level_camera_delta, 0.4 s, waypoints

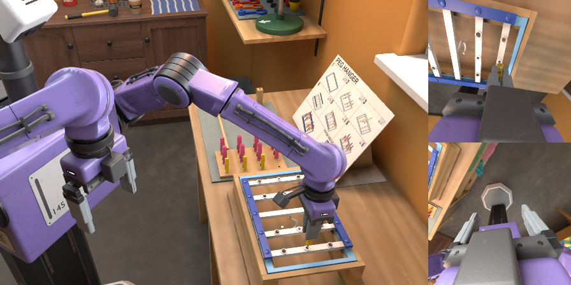R -191 486 476, 0 100 0, -51 0 -86, 94. L 207 730 617, 0 100 0, 14 0 -99, 11. Base. Camera 910, -1 60 80, 100 2 0

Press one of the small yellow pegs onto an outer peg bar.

R500500500 L500518500500500500489
